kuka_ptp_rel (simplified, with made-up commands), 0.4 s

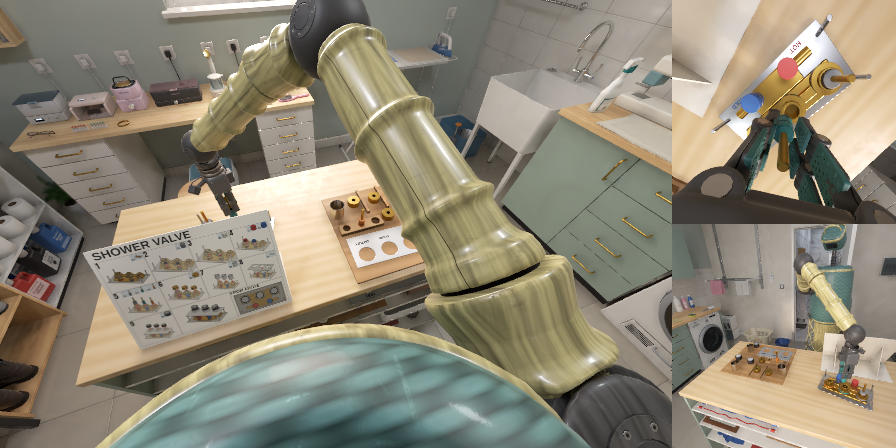R joints 115 -7 38 77 -42 -52 123, 795 164 993, -1 -1 -100, 94 35 -1, 23. Torso joints 770. Base. Head -16 50. Camera 124 -20 1614, 61 -18 -77, -27 -96 0

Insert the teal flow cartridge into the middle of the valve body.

PTP_REL {A1 -1.78, A2 -1.34, A3 0.15, A4 -2.18, A5 -0.86, A6 -0.42, A7 0.69}
GRIP(13.4)
SET_torso({t1 1.1})
